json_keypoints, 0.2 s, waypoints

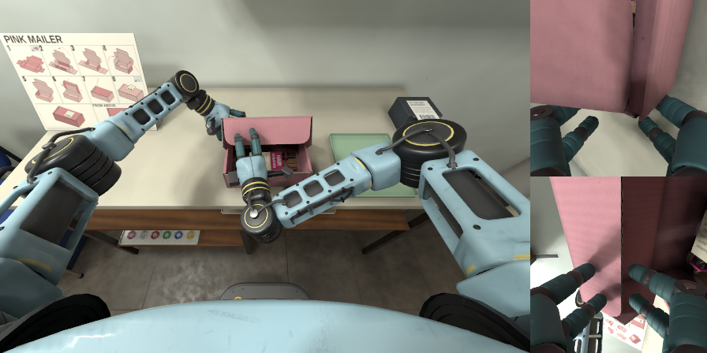R 473 49 913, 98 20 -6, -6 0 -100, 32, tips 19 -31 130, 19 17 129, -19 19 129, -19 -21 129. L 616 85 807, 3 -61 -79, -4 79 -61, 46, tips 19 31 131, 19 -31 131, -19 -30 131, -19 30 131. Base. Head 0 56. Camera 124 1 1282, 55 0 -83, 0 -100 0
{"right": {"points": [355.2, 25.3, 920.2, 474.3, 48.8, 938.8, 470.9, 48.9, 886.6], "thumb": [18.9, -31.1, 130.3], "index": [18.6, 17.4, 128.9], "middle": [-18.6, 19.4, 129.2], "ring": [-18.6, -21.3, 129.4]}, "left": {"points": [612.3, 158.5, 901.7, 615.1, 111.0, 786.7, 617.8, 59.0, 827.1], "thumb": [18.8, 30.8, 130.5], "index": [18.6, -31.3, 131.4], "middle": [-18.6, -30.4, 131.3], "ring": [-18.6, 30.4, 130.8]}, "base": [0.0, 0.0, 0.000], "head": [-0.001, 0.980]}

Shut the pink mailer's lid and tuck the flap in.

{"right": {"points": [330.4, 27.5, 955.5, 450.3, 48.4, 945.0, 437.6, 48.1, 900.5], "thumb": [18.8, -25.4, 129.5], "index": [18.6, 16.7, 128.7], "middle": [-18.6, 19.2, 129.4], "ring": [-18.6, -19.5, 128.9]}, "left": {"points": [611.9, 157.7, 901.5, 614.7, 109.9, 786.8, 617.5, 58.7, 826.5], "thumb": [18.9, 30.0, 130.2], "index": [18.6, -31.2, 131.5], "middle": [-18.6, -30.4, 131.4], "ring": [-18.6, 30.4, 130.9]}, "base": [0.0, 0.2, 0.000]}
